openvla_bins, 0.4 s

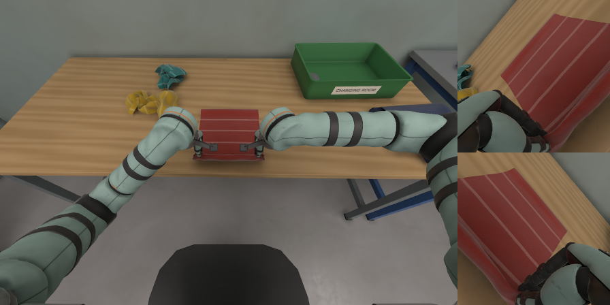R 95 1 556, 0 68 73, -3 -73 68, 0, tips 14 32 105, 19 42 105, 6 39 105. L -96 1 556, -1 69 73, -3 73 -69, 0, tips 13 -34 105, 17 -44 106, 5 -43 105. Base. Head 0 48. Camera 534, 0 -55 -84

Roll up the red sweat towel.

128 124 132 100 129 126 0 128 128 128 128 128 128 128 128 128 127 124 132 101 128 128 0 128 128 128 128 128 128 128 128 128 128 128 128 128 128
